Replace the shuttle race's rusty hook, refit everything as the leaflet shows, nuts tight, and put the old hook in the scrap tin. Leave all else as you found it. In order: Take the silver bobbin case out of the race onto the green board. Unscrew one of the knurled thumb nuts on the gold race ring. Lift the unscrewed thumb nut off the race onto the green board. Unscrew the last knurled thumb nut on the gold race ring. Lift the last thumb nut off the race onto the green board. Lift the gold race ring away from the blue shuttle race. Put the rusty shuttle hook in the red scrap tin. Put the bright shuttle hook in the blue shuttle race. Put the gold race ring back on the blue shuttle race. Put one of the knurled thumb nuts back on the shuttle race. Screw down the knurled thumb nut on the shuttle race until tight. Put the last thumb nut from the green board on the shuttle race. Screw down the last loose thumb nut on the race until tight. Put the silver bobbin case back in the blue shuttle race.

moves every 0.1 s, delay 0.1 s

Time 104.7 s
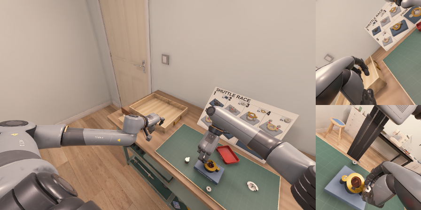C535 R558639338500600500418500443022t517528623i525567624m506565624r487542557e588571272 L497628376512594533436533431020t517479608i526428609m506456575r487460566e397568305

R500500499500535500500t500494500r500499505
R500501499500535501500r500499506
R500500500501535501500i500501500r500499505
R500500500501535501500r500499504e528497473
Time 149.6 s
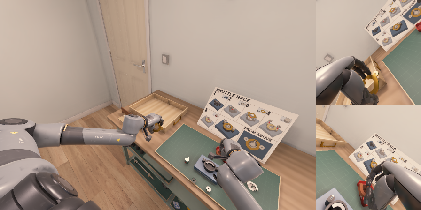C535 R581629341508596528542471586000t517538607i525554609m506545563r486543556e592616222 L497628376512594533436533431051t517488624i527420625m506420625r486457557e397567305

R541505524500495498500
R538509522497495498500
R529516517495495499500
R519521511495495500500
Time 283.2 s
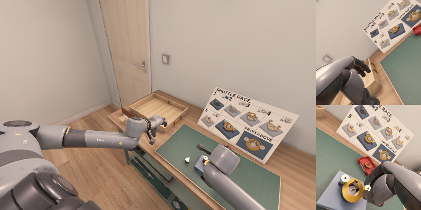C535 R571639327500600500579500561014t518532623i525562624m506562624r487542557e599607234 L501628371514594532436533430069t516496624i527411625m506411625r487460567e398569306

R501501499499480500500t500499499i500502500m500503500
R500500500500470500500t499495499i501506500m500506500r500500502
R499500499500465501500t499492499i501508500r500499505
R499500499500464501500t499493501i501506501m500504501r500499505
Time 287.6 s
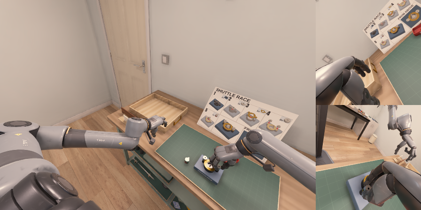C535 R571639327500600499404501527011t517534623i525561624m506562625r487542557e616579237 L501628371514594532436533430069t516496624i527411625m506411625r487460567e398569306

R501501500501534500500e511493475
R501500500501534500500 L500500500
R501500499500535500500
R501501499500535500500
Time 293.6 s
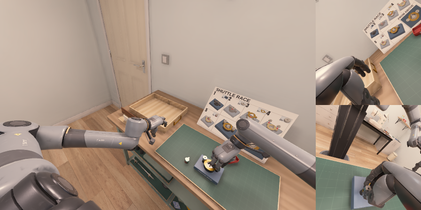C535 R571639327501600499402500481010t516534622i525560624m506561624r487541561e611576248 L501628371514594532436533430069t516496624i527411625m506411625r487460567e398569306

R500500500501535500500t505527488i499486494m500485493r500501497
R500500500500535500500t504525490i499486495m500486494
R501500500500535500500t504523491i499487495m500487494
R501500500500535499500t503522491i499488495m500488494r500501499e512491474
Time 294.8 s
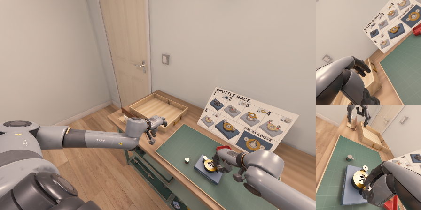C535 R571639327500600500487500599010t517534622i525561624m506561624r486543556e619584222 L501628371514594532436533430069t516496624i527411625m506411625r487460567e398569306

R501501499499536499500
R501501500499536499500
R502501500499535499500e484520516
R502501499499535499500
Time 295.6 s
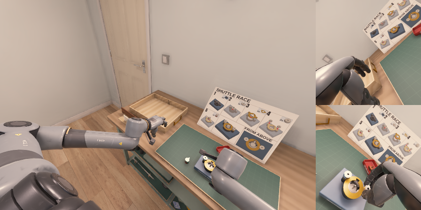C535 R571640327499600500575500566010t518534622i525561624m506560623r486543556e604601235 L501629371514594532436533430069t516496624i527411625m506411625r487460567e398569306

R502501499499503499500t500499500
R502501499499495500500i500502500m500502500
R501501499500485500500t500499499i500502500m500502500
R500501499500474500500t499499499i500503500m500503500
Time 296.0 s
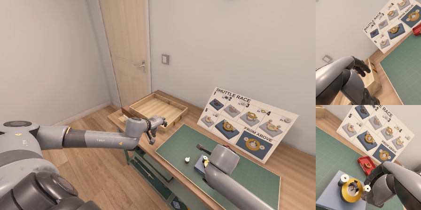C535 R571639327500600500577500564015t519531623i525563624m506562624r486543556e605600234 L501628371514594532436533430069t516496624i527411625m506411625r487460567e398569306

R500501498500467501500t499494500i501507500m500506500r500499504
R500501498500464501500t498492501m500506501r500499505
R499500499500464501500t499494501m500505501r500500506e520478482
R498499499500464501500r500499506
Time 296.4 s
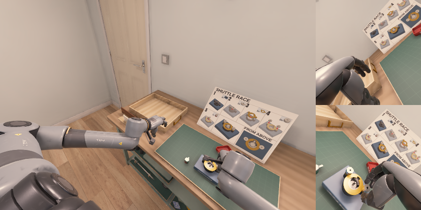C535 R571640327501600500534500594029t517524623i526570624m506569624r487542561e613593226 L501628371514594532436533430069t516496624i527411625m506411625r487460567e398569306

R499499499500465501500
R499499500500465501500r500499504
R500499500501465502500r500499502
R500498500501464502500
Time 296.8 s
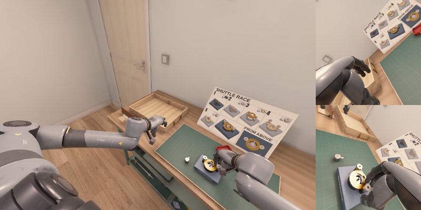C535 R571640327501600499490501600031t517523623i526570624m506570624r487541566e618583223 L501628371514594532436533430069t516496624i527411625m506411625r487460567e398569306

R500498500501464501500
R500499500500465501500
R501499501500466501500
R501499501501466501500
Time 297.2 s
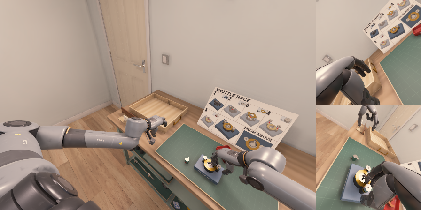C535 R571640326501600499437502578031t517523623i526570624m506570625r487540567e621573228 L501628371514594532436533430069t516496624i527411625m506411625r487460567e398569306

R500499501501465501500
R499498501500465501500
R498498501500465501500
R499499502500465501500
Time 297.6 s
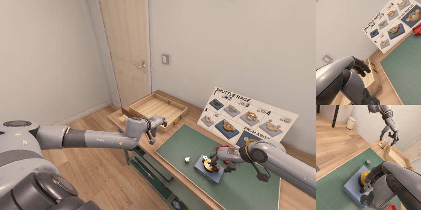C535 R571640326501600499410501543031t517523623i526570624m506570624r487540567e618573236 L501628371514594532436533430069t516496624i527411625m506411625r487460567e398569306

R499499501500465501500
R499499501500465500500
R499499501500465500500e482499532
R500499501500466500500
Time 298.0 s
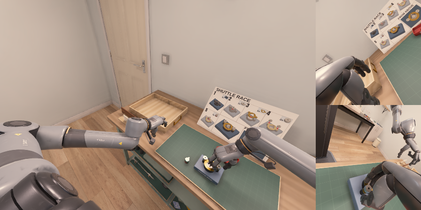C535 R571640327500600500401500485031t517523623i526570624m506570625r487540567e611575249 L501628371514594532436533430069t516496624i527411625m506411625r487460567e398569306

R500499501500466500500
R499500501500466500500
R499500501500466500500
R500500501500466499500e478495526
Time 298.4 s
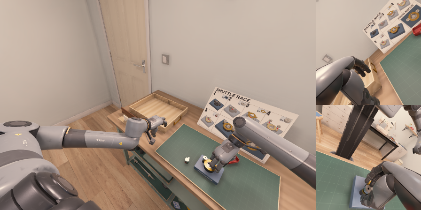C535 R571640327499600500417499444031t517523623i526570624m506570625r487540567e602575260 L501628371514594532436533430069t516496624i527411625m506411625r487460567e398569306

R500499501500472499500t500505500i500496500m500495500
R500499501500485499500t500510500i499490500m500490500
R500500500t500505499i500499500m500498499
Rt502518495i499492498m500492497r500500498
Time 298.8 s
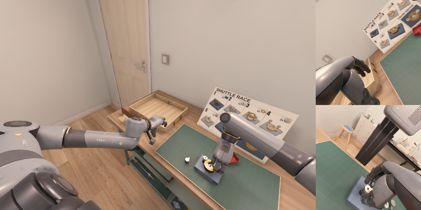C535 R571640327500600500439500420019t517529623i525564625m506563625r487540567e598573264 L501628371514594532436533430069t516496624i527411625m506411625r487460567e398569306

R500500499500500500500t500501500i500497500m500499500r500500501
Rt500495501i500497500m500502501r500500501
Rt501504499m500498499r500500501
R500501500500508500500t503523491i499492496m500490495r500500497
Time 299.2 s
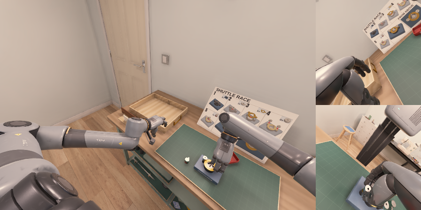C535 R571639327500600500440500420017t517530623i525562624m506564624r487540567e598573265 L501628371514594532436533430069t516496624i527411625m506411625r487460567e398569306

R501501500500522500500t503528489i499488495m500486494
R500500499500532500500t502521492i499491496m500491496r500500497e520501480
R500500499500535500500t503523490i499489496m500489495r500500497
R500500499500535500500t504527488i499487495m500487494r500500497
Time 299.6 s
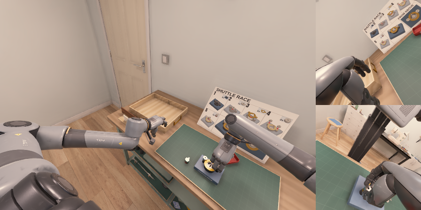C535 R571640327500600499413500450011t517534622i525561623m506561623r487540563e604574258 L501628371514594532436533430069t516496624i527411625m506411625r487460567e398569306

R500500499500535500500t504531485i499485494m500485493r500500497
R500500499501535500500t505534482i499483493m500483492r500500497e521501470
R500500499501535500500
R500500499500535500500r500501497
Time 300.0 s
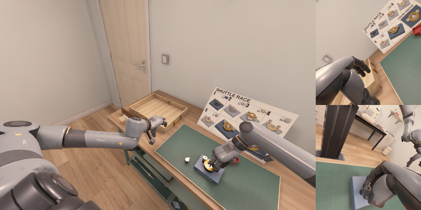C535 R571640327501600500400501494010t517535622i525561623m506561623r487540560e613575245 L501628371514594532436533430069t516496624i527411625m506411625r487460567e398569306

R500500499500535501500i499482493e516493471
R500500500501535500500
R500500500500535500500t505532484i499483493r500501499
R500500500500535500500t505530485m500484492
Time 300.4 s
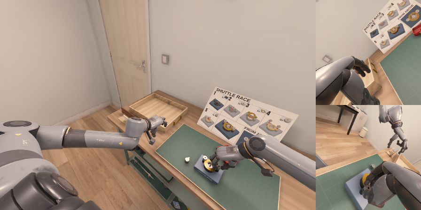C535 R571640327500600499414500551010t517535621i525561623m506561623r487541557e619572234 L501628371514594532436533430069t516496624i527411625m506411625r487460567e398569306

R500500500500535500500
R500500500500535500500t505529486i499484494m500485493r500501499
R500500499500535500500
R500500499500535500500 L500500500
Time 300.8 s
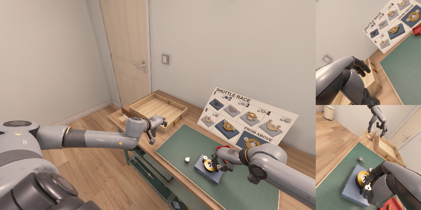C535 R571640327500600499451500587010t517535622i525562623m506561623r486542556e621573226 L501628371514594532436533430069t516496624i527411625m506411625r487460567e398569306

R499501500500535500500t504528487
R499501500500535499500t504527487i499484494m500486493
R500501500499535499500i499485494
R500501500499535499500
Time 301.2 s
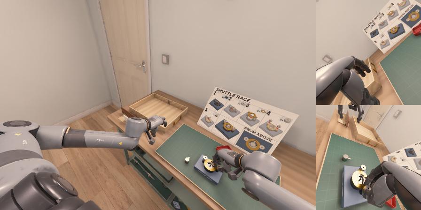C535 R571639327500600500501500600010t517535621i525562624m506561623r486543556e618583224 L501628371514594532436533430069t516496624i527411625m506411625r487460567e398569306

R501501500499535499500
R501501500500536499500
R501501501500536499500e483519520
R502501501499535499500
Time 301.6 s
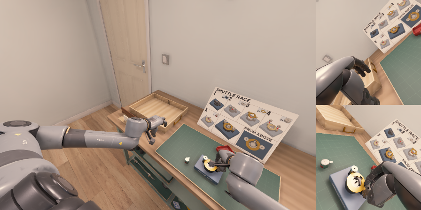C535 R571639327500600500545500589010t518535622i525562624m506561623r486543556e612593230 L501628371514594532436533430069t516496624i527411625m506411625r487460567e398569306

R502501501499535499500
R502501500499528499500t501515494i499492497m500493497
R503501500500515500500t500501500i500501500m500501500
R503501499500503500500t500499500
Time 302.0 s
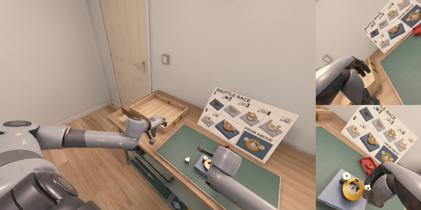C535 R571640327500600500579500561011t518534622i525561623m506560623r486543556e605599237 L501628371514594532436533430069t516496624i527411625m506411625r487460567e398569306

R502501499499495500500i500502500m500502500 L502499499
R501501499499485500500t500500499i500502500m500503500
R500501500500474500500t499499499i500503500m500504500e518485484 L500500500
R500500499500467501500t499493500i501507501m500506501r500499504
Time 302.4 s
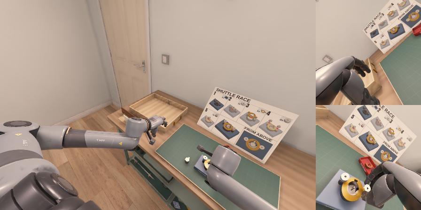C535 R571640327501600500567500574017t519531622i525565624m506564623r486543556e608596233 L501628371514594532436533430069t516496624i527411625m506411625r487460567e398569306

R500499499500465501500t498492501m500505501r500499505
R499500499500464501500i500503501m500504502r500499505
R499500499500464501500t499497501r500499506
R499499499501465502500m500502501r500499505e515475487
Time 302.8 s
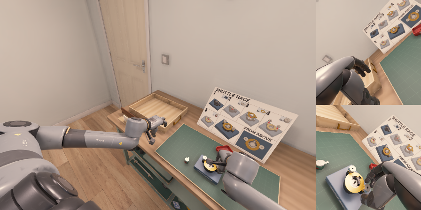C535 R571640327501600499528501596030t517523623i526571625m506569624r487541561e616588226 L501628371514594532436533430069t516496624i527411625m506411625r487460567e398569306

R497498499501464502500m500501500r500499504
R494498499500464502500
R492498499500464502500r500500501
R491498499501463502500i500496499r500500501
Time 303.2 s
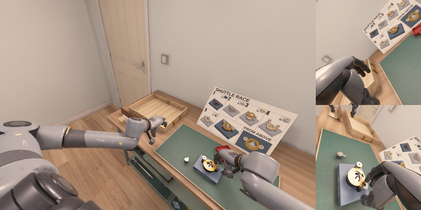C535 R572640327501600499478501598032t517523623i526573625m506570625r487540566e620577224 L500629371513594532436533430069t516496624i527411625m506411625r487460567e397569306

R494499498501464501500i500496499
R501499499501466500500i500499500
R502499501500466501500i500501500
R501499501500465501500
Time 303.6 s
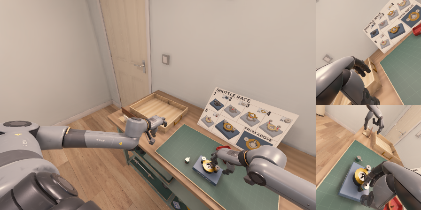C535 R571640327501600500428501569031t517523623i526571625m506570625r487540567e621569231 L501628371514594532436533430069t516496624i527411625m506411625r487460567e398569306

R501499500500466501500 L501500500
R500499499500466500500i500498500
R500499499500465500500
R501499500500465500500i500496500
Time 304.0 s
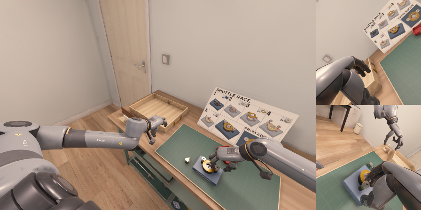C535 R571640326500600500403500524032t517523623i526573625m506570625r487540567e617572240 L501628371514594532436533430069t516496624i527411625m506411625r487460567e398569306

R501500501499466500500i500495499
R501500501499466500500
R501500501500465500500i499494499
R500500501500465499500e479498530 L499500500
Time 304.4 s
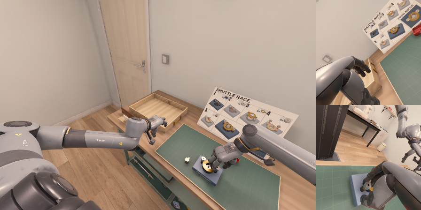C535 R571640327499600500402499480032t517523623i526572625m506571625r487540567e609574252 L501628371514594532436533430069t516496624i527411625m506411625r487460567e398569306

R500500501500466499500i499494499
R501500500500466500500
R501500500500466500500
R501500500500472499500t500504501i500499500
